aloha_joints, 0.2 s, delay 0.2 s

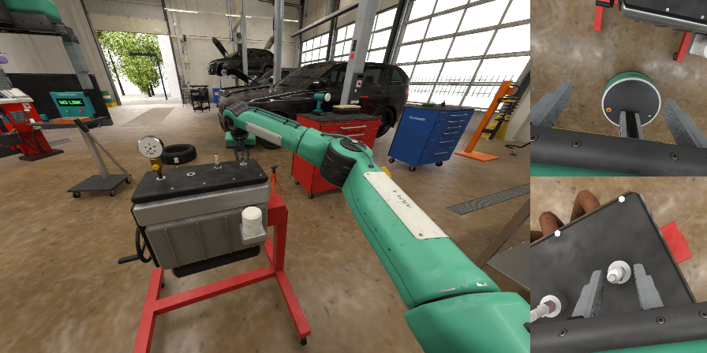R joints 103 15 -89 51 76 -86 52, 844 -164 53, 41 -13 -90, -30 -96 0, 37. L joints 148 16 -135 50 144 -111 22, 615 236 336, 0 0 -100, 0 -100 0, 110. Torso joints 448. Camera 143 -29 337, 84 -28 -47, -32 -95 0
[2.578, 0.286, -2.350, 0.874, 2.513, -1.940, 0.376, 1.00, 1.800, 0.270, -1.545, 0.895, 1.330, -1.503, 0.916, 0.33, 0.448]

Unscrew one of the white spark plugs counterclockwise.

[2.580, 0.286, -2.350, 0.876, 2.513, -1.940, 0.378, 1.00, 1.800, 0.053, -1.582, 0.552, 1.246, -1.676, 1.332, 0.00, 0.448]
